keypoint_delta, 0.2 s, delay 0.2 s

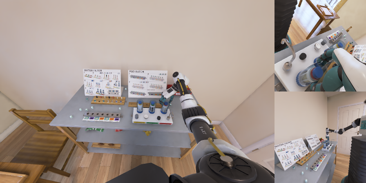R 240 571 527, -1 100 0, -95 -1 -31, 60, tips 15 9 124, 24 84 125, 6 84 126, -10 40 66, -22 39 60. Base. Head -22 40. Camera 723, 0 65 76, 100 0 0

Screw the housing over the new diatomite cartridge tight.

R500500500497499499507501498t500500500i500501500m500500500r500500500l501500500 B500500500 E500500
